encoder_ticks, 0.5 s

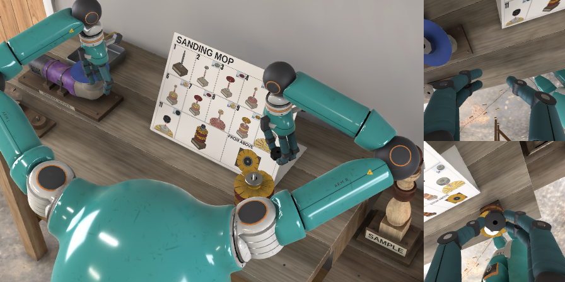R joints 118 87 -50 128 122 -106 -150, 356 -227 231, 2 -2 -100, -70 -72 0, 28, tips 0 -23 145, 12 23 146, -12 23 146. L joints 124 82 -70 98 -71 105 -82, 500 281 228, 0 0 -100, -64 -77 0, 42, tips 0 30 145, 12 -29 146, -12 -29 147. Torso joints 374. Base. Camera -793 -400 1468, 67 20 -72, 25 -97 -3
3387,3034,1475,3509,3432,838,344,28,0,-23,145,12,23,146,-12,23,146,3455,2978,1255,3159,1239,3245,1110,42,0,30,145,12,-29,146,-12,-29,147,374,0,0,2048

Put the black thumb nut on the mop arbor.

3430,2953,1503,3612,3500,878,306,14,0,-11,142,12,14,144,-12,14,144,3455,2978,1255,3159,1238,3245,1110,42,0,30,145,12,-29,146,-12,-29,147,373,0,0,2048
